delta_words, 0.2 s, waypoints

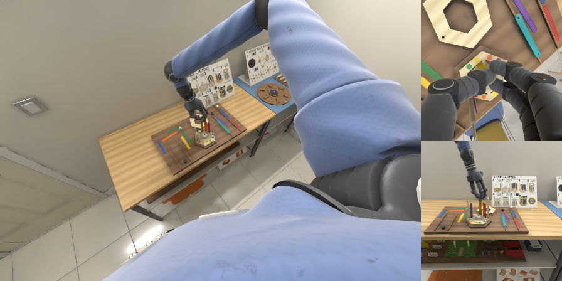R -63 712 662, 28 96 9, 96 -27 -10, 0, tips 0 -6 176, 15 6 177, -15 7 178. Base. Head -20 55. Camera 885, 0 82 57, 100 0 0

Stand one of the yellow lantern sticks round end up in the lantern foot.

R down 6 tipaway 0t500508496i500494497m500491496 B500500500 E501500
